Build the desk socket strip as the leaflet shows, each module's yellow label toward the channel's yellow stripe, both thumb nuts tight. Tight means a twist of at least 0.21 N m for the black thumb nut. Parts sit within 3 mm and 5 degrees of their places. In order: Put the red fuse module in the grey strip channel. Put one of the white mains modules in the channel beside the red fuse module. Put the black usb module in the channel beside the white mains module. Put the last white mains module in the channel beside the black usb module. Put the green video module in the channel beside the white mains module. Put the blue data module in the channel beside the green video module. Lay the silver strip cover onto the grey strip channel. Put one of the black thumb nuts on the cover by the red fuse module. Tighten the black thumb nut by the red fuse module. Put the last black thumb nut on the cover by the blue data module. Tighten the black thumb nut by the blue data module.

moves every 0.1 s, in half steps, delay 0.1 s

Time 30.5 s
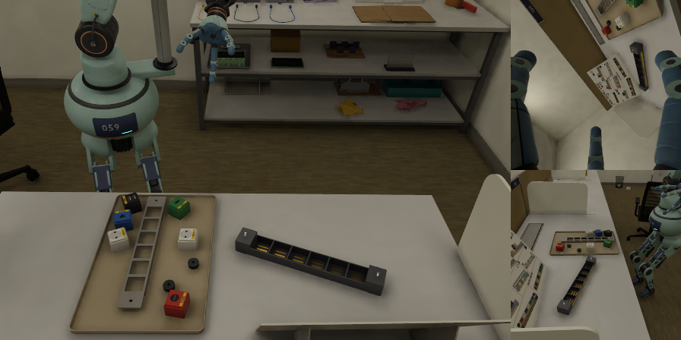C538 R469625537490541410589544510142t500418647i571541647m429541647e411541580

hold
B501501500
B502504499
B504509497
B506513496
B508517495
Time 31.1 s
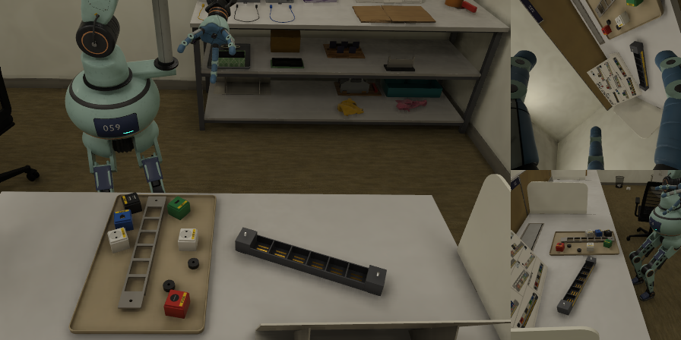C538 R470625536490541410589544510142t500418647i571541647m429541647e413541580

B509521494
B511524493
B513527492
B514531491
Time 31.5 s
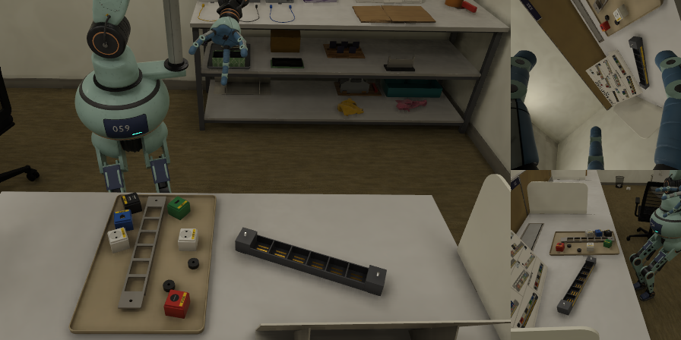C538 R480625533488541410590544508142t500418647i571541647m429541647e426541577

B515533490
B516535490
B517536490
B518537489
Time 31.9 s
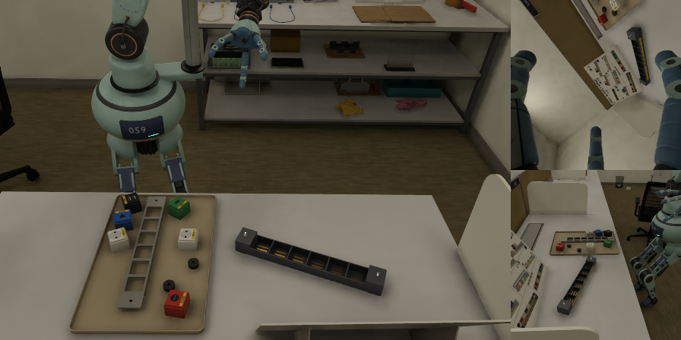C538 R495625528485541410590544506142t500418647i571541647m429541647e442541574

B518538488
B518539489
B517537489
B517537489
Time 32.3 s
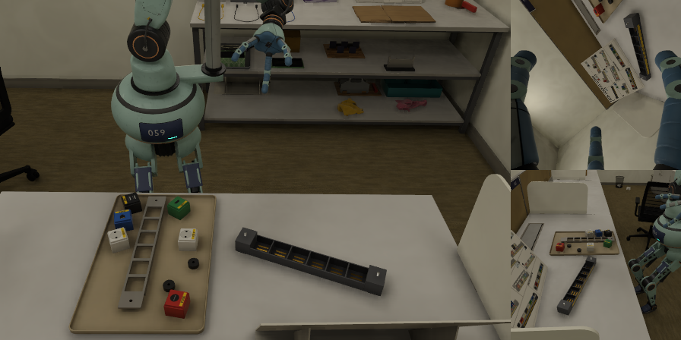C538 R511625521482541411590544502142t500418647i571541647m429541647e460541569

B516535490
B516533490
B515531491
B513528492
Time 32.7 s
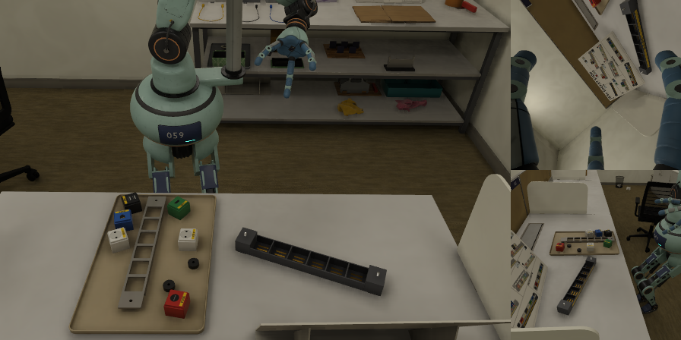C538 R524625516480541411590544500142t500418647i571541647m429541647e472541565

B511525493
B510522493
B509518494
B507514496
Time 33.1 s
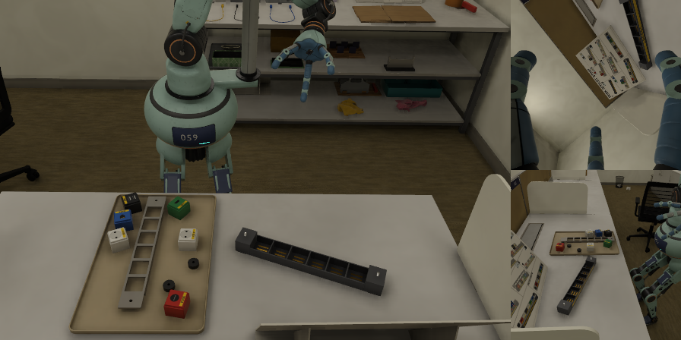C538 R534625511478541412590544498142t500418647i571541647m429541647e483541562

B504510498
B502506499
hold
B502503499
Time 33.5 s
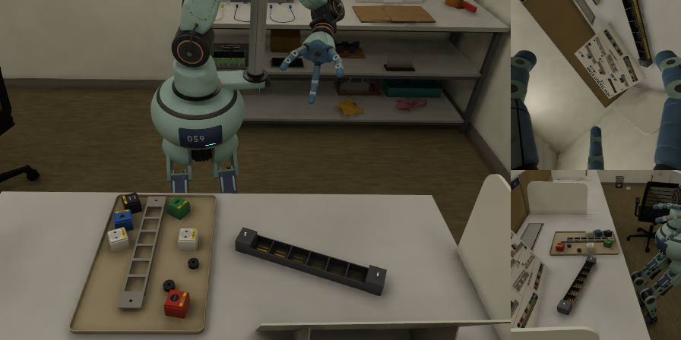C538 R539625509477541412590544497142t500418647i571541647m429541647e488541560

B504507497
B505512496
B507516495
B509520495
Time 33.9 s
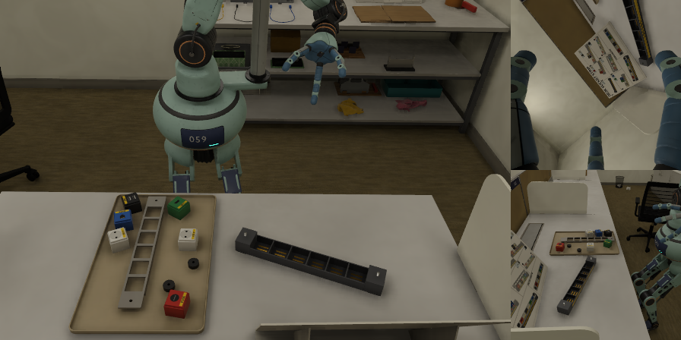C538 R541625507476541412590544497142t500418647i571541647m429541647e491541559

B511523494
B512527492
B514530491
B515533490
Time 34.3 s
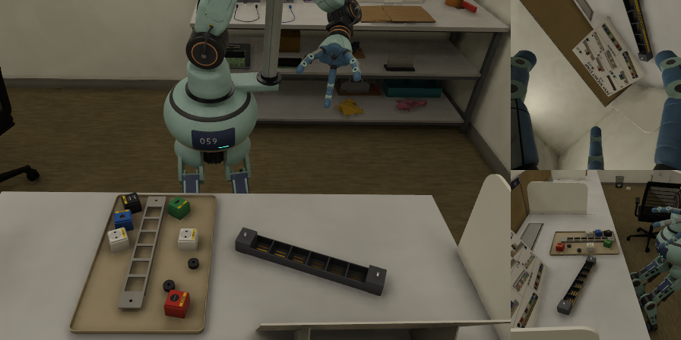C538 R552625502474541413590544494142t500418647i571541647m429541647e505541554

B516534490
B517536489
B517536489
B517537489
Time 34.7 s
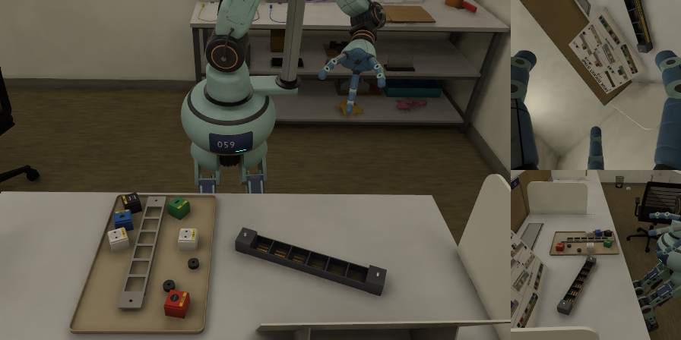C538 R564625495472541413589544492142t500418647i571541647m429541647e517541549

B517537489
B517538489
B517538489
B517536490
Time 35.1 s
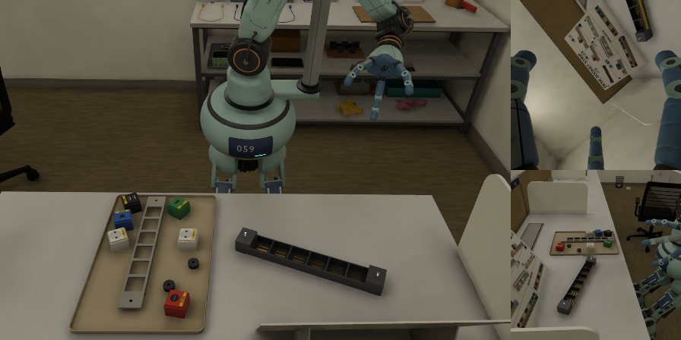C538 R579625487469541414589544489142t500418647i571541647m429541647e533541542

B516534490
B515532491
B514529491
B512526492
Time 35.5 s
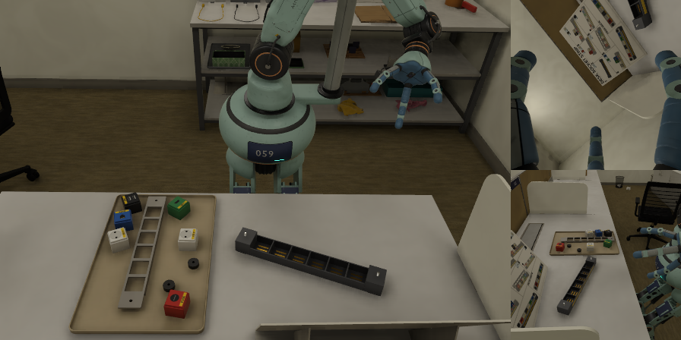C538 R592625478466541415589544486142t500418647i571541647m429541647e548541535

B510523493
B509519495
B508516496
B506512496
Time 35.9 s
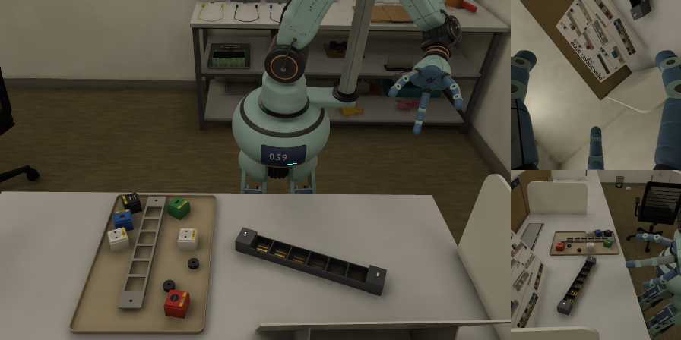C538 R601625472465541416588544484142t500418647i571541647m429541647e558541530

B503507497
hold
hold
hold
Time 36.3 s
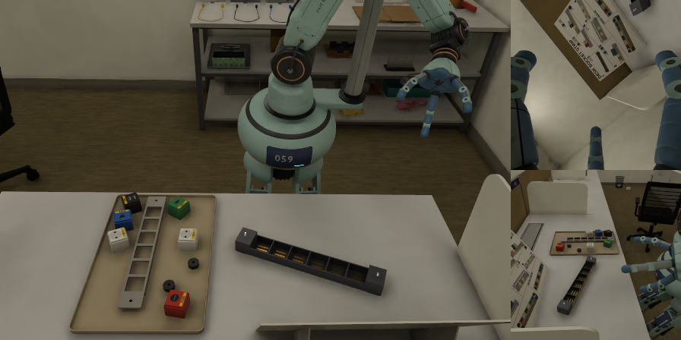C538 R604625470464541416588544484142t500418647i571541647m429541647e562541529

hold
hold
hold
hold
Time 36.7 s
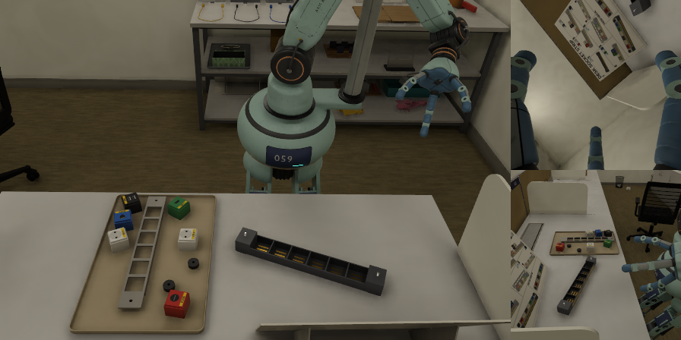C538 R604625470464541416588544484142t500418647i571541647m429541647e562541529

R482508489505506497500t500511500i491495500m509495500
R461516475509516496500t500512500i490494500m510494500
R436524461515526491500t500511499i491495499m509495499
R418532448520536487500t500507499i491495499m509495499
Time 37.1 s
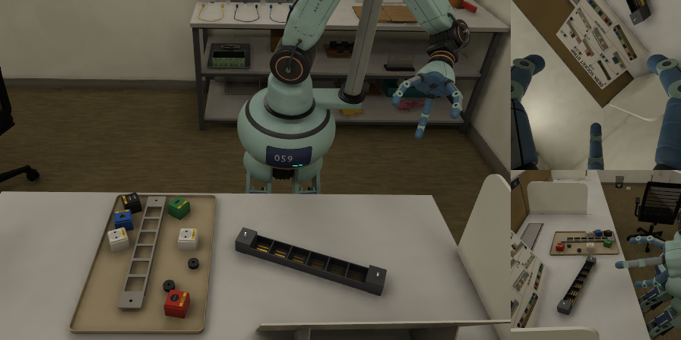C538 R598627467458546421588543479126t500429647i562536647m438536647e560541527

R404536440526546480500t500506500i490494500m510494500
R399538437527552476500t500505500i489494500m511494500
R395538436528556470500t500506500i489494500m511494500
R395538436525558467500t500507500i490494500m510494500
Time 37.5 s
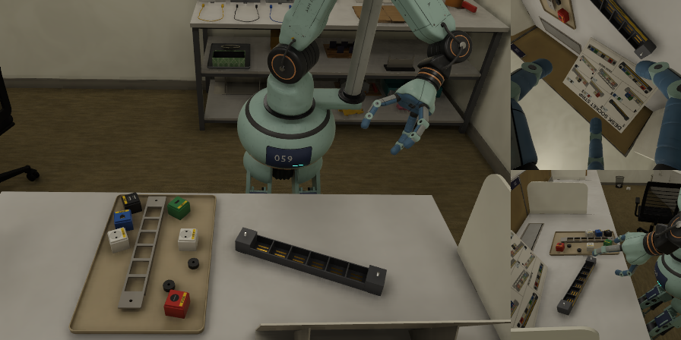C538 R574637453444569455581534452100t500438646i548528647m452528647e551541519

R400536439520558464500t500508500i490494500m510494500
R402536440516560461500t500508500i490494500m510494500
R401534442512560460500t500509500i496498500m504498500
R403534444507560458500t500509500i496498500m504498500
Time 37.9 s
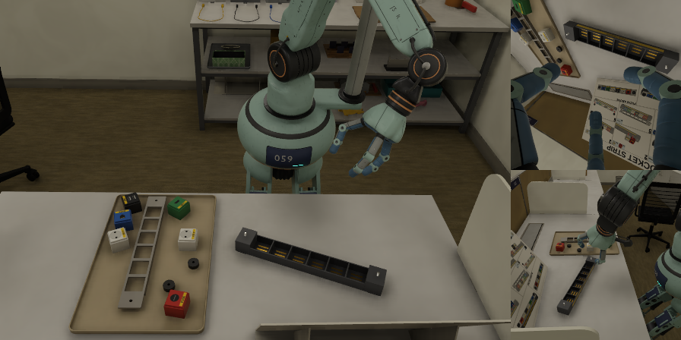C538 R553646441454588490560522423077t500448647i538522647m462522647e544543510

R406534447502560459500t500511500
R406534449498560460500t500506499i489493498m511493498
R407534451492558461500t500503500i499499500m501499500
R405536451486560459500t500509499i490494498m510494498
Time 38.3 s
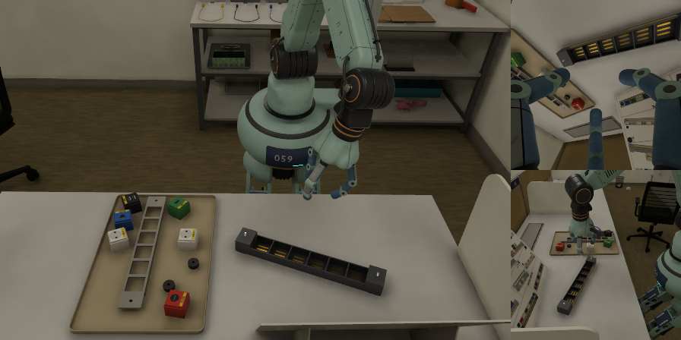C538 R534654430483598504524508403061t500457646i531518646m469518646e535547501

R405536451481560460500t500502501i504503501m496503501
R409536454478558463500
R409536454476558467500
R407538453471560470500
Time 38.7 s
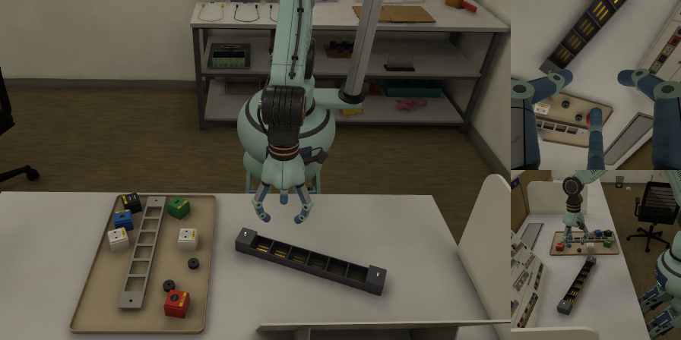C538 R517661420508599493484494401063t500460647i534520647m466520647e526550497

R405540453466560473500i501500500
R405540451464560478500
R411540452465556483500
R418538456466550487500
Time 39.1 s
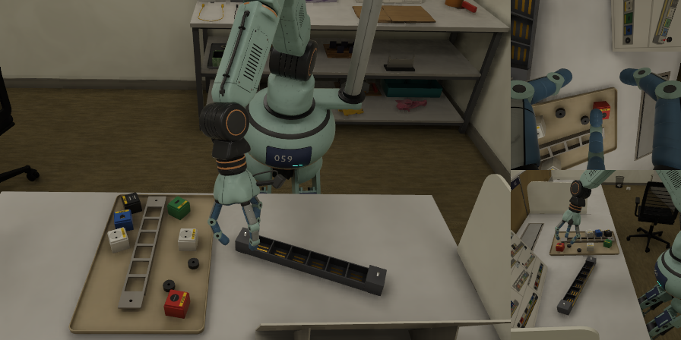C538 R496669408516592464441480422065t500459647i535520647m465521647e514555493

R426534460469544492500
R433532464472538495500
R441530466476534498500
R445528465478530498500
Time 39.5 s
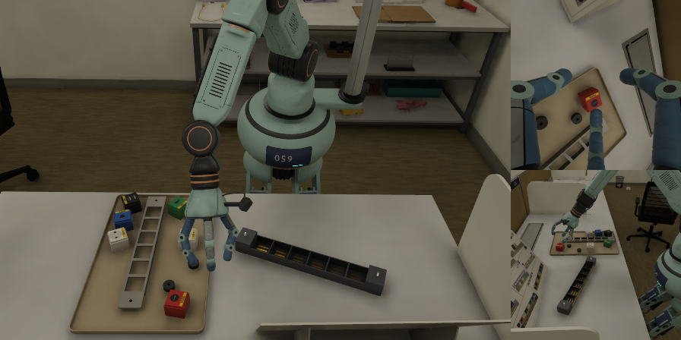C538 R479676399506581442418471450065t500459647i535520647m465521647e506561488

R449530466479526501500
R451532467481526501500
R458532473483522502500
R467530477487516503500
